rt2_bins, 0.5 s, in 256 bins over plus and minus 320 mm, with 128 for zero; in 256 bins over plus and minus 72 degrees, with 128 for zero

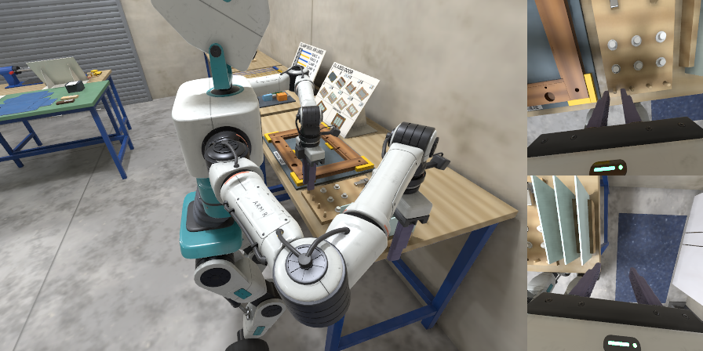R 371 -366 134, 0 0 -100, -1 -100 0, 68. L 312 1 43, 0 0 -100, 10 -99 0, 26. Base. Camera 63 -720 629, 10 81 -58, 98 -18 -7

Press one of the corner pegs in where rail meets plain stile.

0 128 128 128 128 128 128 120 128 128 121 128 128 128 208 128 128 128
